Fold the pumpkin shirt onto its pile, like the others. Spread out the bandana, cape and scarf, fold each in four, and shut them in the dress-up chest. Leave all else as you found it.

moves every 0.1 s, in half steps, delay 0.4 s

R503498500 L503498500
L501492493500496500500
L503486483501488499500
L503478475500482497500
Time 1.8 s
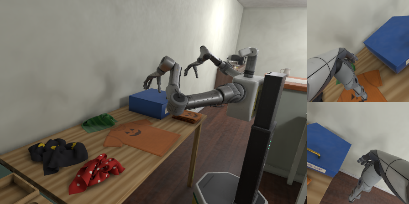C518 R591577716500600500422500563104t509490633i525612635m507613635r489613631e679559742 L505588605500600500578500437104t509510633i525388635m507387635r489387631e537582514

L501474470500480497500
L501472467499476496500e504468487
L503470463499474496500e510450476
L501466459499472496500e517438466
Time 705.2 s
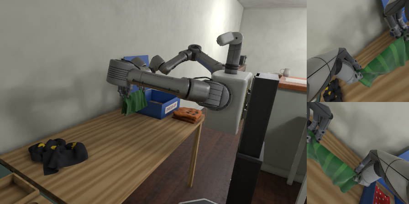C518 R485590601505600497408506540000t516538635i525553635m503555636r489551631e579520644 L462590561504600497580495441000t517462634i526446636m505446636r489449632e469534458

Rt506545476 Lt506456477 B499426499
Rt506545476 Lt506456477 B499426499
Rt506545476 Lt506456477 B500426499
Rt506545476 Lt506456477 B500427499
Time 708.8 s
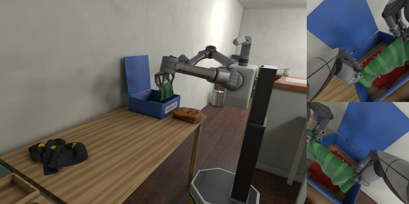C518 R542594704507600496409508540000t516538635i525553635m503555636r489551631e636522744 L519594664507600496580492440000t517462634i526446636m505446636r489449632e525537561

R496540501499500496500t506545476e482522496 L497540503499498496500t506456477
R496542501t506545476e486520497 L496540501499498496500t506456477
R496540501497500497500t506545476 L497540500499500496500t506456477
R499540501497500497500t506545476 L499540501t506456477e500522514
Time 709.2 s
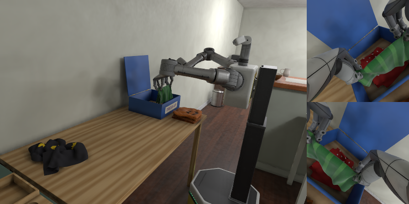C518 R540603704511599493409513539000t516538635i525553635m503555636r489551631e633527744 L518603664511599493580487441000t517462634i526446636m505446636r489449632e525541563

R497540503497500497500t506545476 L497540503497500497500t506456477
R496540504500500497500t506545476 L494540503t506456477
R493538504500500497500t506545476 L493540504500500497500t506456477
R490536504499500499500t506545476 L490538504500500497500t506456477
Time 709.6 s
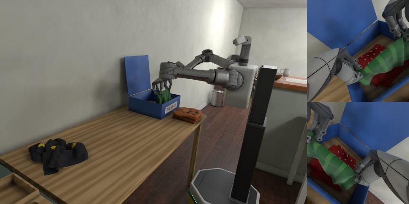C518 R539612705514599492409516539000t516538635i525553635m503555636r489551631e630532744 L517612665514599492580483442000t517462634i526446636m505446636r489449632e525547564

R487536507t506545476 L486536506t506456477
R484536510499500499500t506545476 L483534509t506456477
R482534513t506545476 L483532511500500500500t506456477
R480532511t506545476 L480532511t506456477
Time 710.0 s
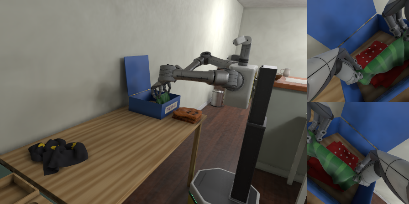C518 R538620706517598491410519539000t516538635i525553635m503555636r489551631e627537743 L516621666517598490579481442000t517462634i526446636m505446636r489449632e524551566

R480530511t506545476 L477530511500500500500t506456477
R477528511t506545476e476522485 L476528513t506456477
R475526514t506545476e479520485 L476526513t506456477
R475524517t506545476e477522483 L475526514t506456477e504516530
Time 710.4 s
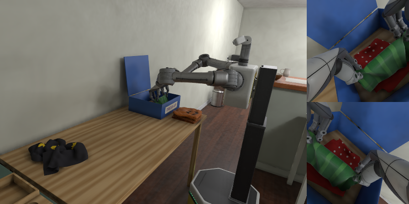C518 R534628708518598490410521538000t516538635i525553635m503555636r489551631e624543742 L512628668518598490579480442000t517462634i526446636m505446636r489449632e525556569

R473524516t506545476 L472526514t506456477
R472522517t506545476 L472520517t506456477
R475528514t506545476 L475526514t506456477
R473524516503500503500t506545476 L473524516t506456477
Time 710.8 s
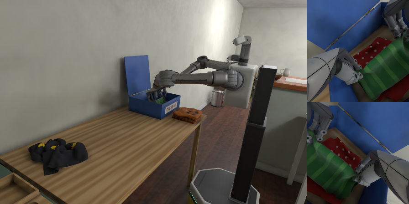C518 R529635711518598490410521538000t516538635i525553635m503555636r489551631e620547739 L507635671518598489579479442000t517462634i526446636m505446636r489449632e525560573

R475522514t506545476 L473524516501500504500t506456477
R475520514501500504500t506545476 L476520513503500506500t506456477
R479518513503502506500t506545476 L477518511t506456477
R484514510t506545476 L483514509503500503500t506456477
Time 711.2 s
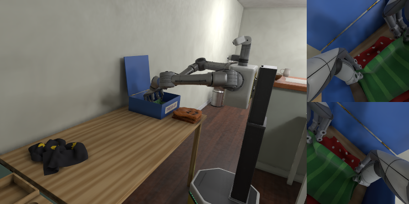C518 R523640714518598490410521538000t516538635i525553635m503555636r489551631e616552736 L500640674518598489579479442000t517462634i526446636m505446636r489449632e526563578

R487510507t506545476 L487510507t506456477
R493504504t506545476 L494504503t506456477
Rt506545476 L500502500500500503500t506456477
R501498499501500501500t506545476 L501500499t506456476
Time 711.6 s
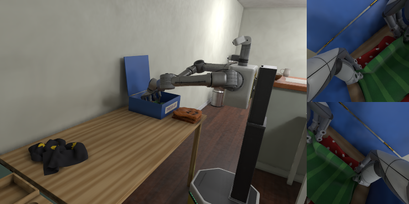C518 R517645717516598491410519539000t516538635i525553635m503555636r489551631e613557733 L495645678516598490579481442000t517462634i526446636m505446636r489449632e528567583

Rt506545476 L501498499t506456476
Rt506545476 Lt506456476
Rt506545477 Lt506456477
R501500499501500504500t504536483i495483492m503490494r500505501 L501498499503500503500t504465484i494518491m501508494r500495500
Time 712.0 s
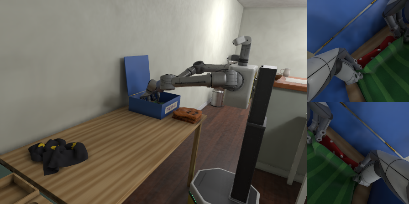C518 R515647719516598491410518539000t516538635i525553635m503555636r489551632e612558732 L493647679515598491579482442000t517462634i526446636m505446636r489449632e528569584

R501500499504500507500t500512494i499504499m503505498r500520503 L501498499504500507500t500490496i499495500m502491499r500488500
R503500500504500510500t498489499i500521501m502517500r500525500 L501500499506500508500t498512500i500480500m501481500r500478500
R501500499506500511500t497482500i501524500m501522500r500517499e503510503 L501500499507500510500t497518500i499481499m500477500r500475501
R501500499507500513500t496479501i500523499m501518499r500508498 L503498500507500513500t497521501i499479499m499483500r500484500
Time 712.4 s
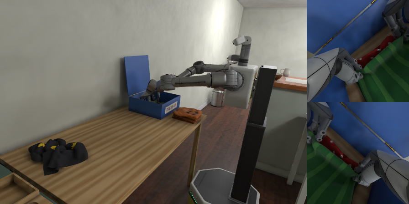C518 R515647719515599492409517539000t516538635i525553635m503555636r489551632e612559732 L492647679515599491579483442000t517462634i526446636m505446636r489449632e528569584

R503500497507498513500t498490500i500510499m500509499r500505499 L503498500507498513500t498509500i499490499m500493499
R503500497506500511500t500498500i499502500m500502500 L503498500509500511500i500496500e500510494
R501498496504500510500 L503498500507500510500t500499500
R501498499504500510500m500499500 L501498499506500508500
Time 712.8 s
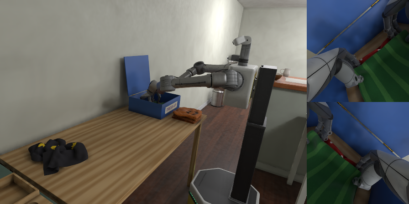C518 R514647719508600496408509539031t515527634i525574636m506575636r489575632e614560734 L492647679508600495580491441030t515473634i526428635m507424636r489424632e528570582

R499498501504500510500t500501500i500499500 L500498500506500508500
R496496501503500511500 L497496503507500510500
R496496501504500513500 L496496504509500511500
R496496501506500514500 L496496504510500513500
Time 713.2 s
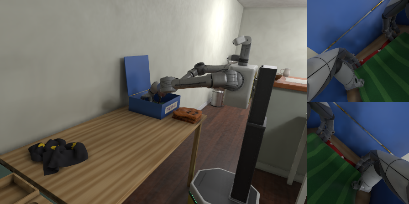C518 R514647719500600500408500539041t514522634i525579635m507579636r489579631e616562736 L492647680500600500581500441041t514478634i525421635m507421635r489421632e528572579

R494496500507500516500 L497496503510500513500
R496496501506500514500 L497496503509500511500
R497496500504500513500e501516499 L499498501507500510500
L500498500
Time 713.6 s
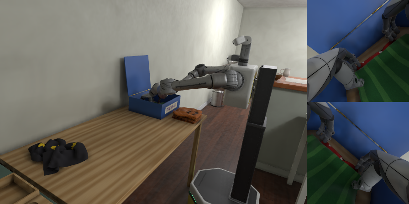C518 R513647719492600503408491539040t514523634i525579635m506579635r489579631e619566737 L491647681493600505581509442040t514477634i525421635m507421635r489421632e528575577

hold
hold
hold
R499498501501500501500 L499498501501500501500
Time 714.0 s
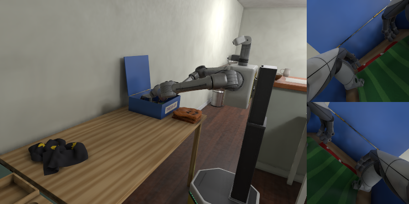C518 R511647720483598507410481539040t514523634i525579635m506579635r489579631e621569738 L489646682485598511580519442040t514477634i525421635m507421635r489421632e529579575

R494496503 L494498503503500503500
R492496503503500503500 L493498504503500503500
R490494504501500504500 L492496506503500503500
R490494507501500504500 L490496507503500503500
R489492509 L489494509
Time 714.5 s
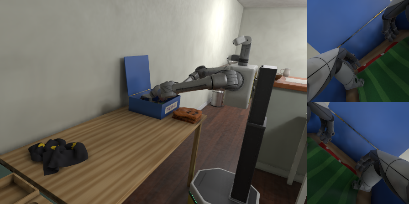C518 R511647720482598507410480539040t514523634i525579635m506579635r489579631e621570738 L489646682484598512579520442040t514477634i525421635m507421635r489421632e529579575

R489494506 L487494507500500503500
R489494506501500501500 L489492506
R490494504 L492494503
R494494503 L494494503
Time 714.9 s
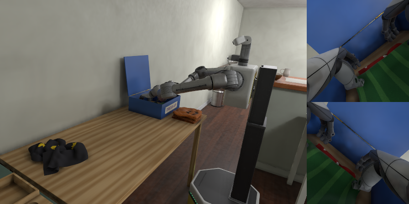C518 R508646721480598508410478538040t514523634i525579635m506579635r489579631e620571737 L486646684483598513579522443040t514477634i525421635m507421635r489421632e530580576

Le501496507
hold
hold
hold
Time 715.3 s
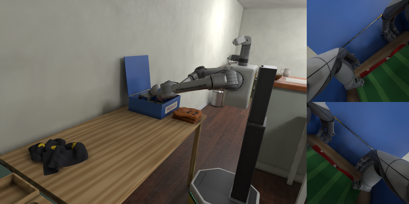C518 R505645723479597509410477538040t514523634i525579635m506579635r489579631e619571736 L484645685482597513579523443040t514477634i525421635m507421635r489421632e530580578

R501484499499498499500t500498500i500502500m500502500r500502500 L501484499499500499500t500502500i500498500m500498500r500497500
R501468499497498494500t499496500i500504500m500504500r500504500 L501468499497502494500t499504500i500496500m500496500r500495500
R503454497497498492500r500504500 L503452497494504492500r500496500
R506446494497496489500e487440499 L507444496493504490500e489444509
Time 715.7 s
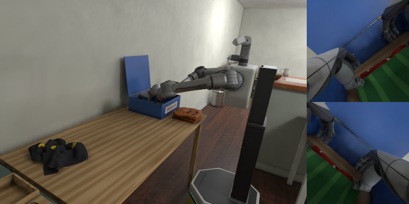C518 R505645723479597509410477538040t514523634i525579635m506579635r489579631e619571736 L484645685482597513579523443040t514477634i525421635m507421635r489421632e530579578

R511438494496496487500e489432500 L510438493493504490500
R516434496494494486500e494428500 L511436489490506490500e493466501
R527436496496494484500e503430503 L517438480489508489500e492438497
R535436496496492484500e509430506 L522438472490508487500
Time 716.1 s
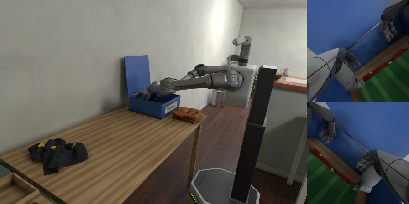C518 R505638723483598507409482537047t513519634i525582635m506583635r489583631e618565737 L484638685486598511579518441047t513481634i525417635m507417635r489417632e528574578

R547440496494492483500e518436510 L527438462490508487500
R554444497494492483500e526438511 L531444457489508486500
R557450497496492484500e527442510 L529448453487508487500
R555452498496494484500 L528450452489506489500
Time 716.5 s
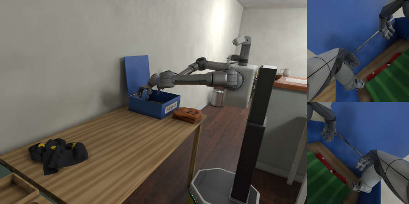C518 R510626722493600503406492533048t513519634i525583635m506583635r489583631e618550738 L487626682494600505577508436048t513481634i525417635m507417635r489416632e526562576

R557456500496494487500 L528456452490506490500
R555458501496494490500 L527460450493506493500
R558462504497494492500 L527464448493504493500
R561466504499496490500 L527466445494504494500
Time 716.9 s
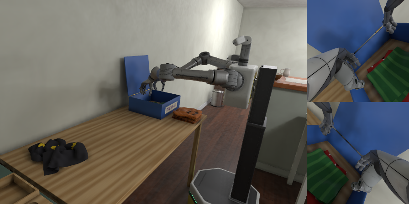C518 R521615721503600500404503528048t513519634i525583635m506583635r489583631e624537741 L493614673502600498573497432048t513481634i525417635m507417635r489416632e525549569

R562470505499496490500 L525468440494504494500
R562470505499496493500 L524472439494504494500
R561474507499496493500e542474511 L522476440494504494500
R557480508499496493500e537478508 L520480446494504494500
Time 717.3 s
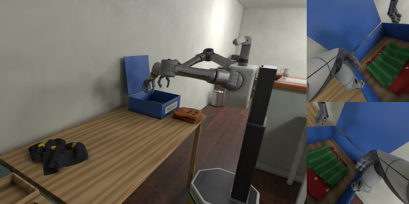C518 R533607722510600497403510524048t513519634i525583635m506583635r489583631e633528745 L499607662507599493570490430048t513481634i525417635m507417635r489416632e525541560

R545486508e530486507 L514484455
R535490507499498496500 L510490465497502497500
R520494503 L507494479
hold
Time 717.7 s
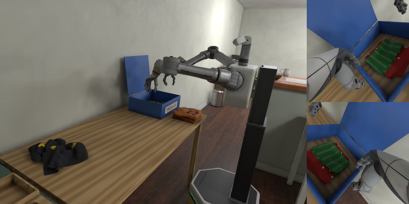C518 R545601723514599497403515521048t513519634i525583635m506583635r489583631e643523748 L504601650510599489568485428048t513481634i525417635m507417635r489416632e526536549

L501500499499500499500
hold
L503498500
hold
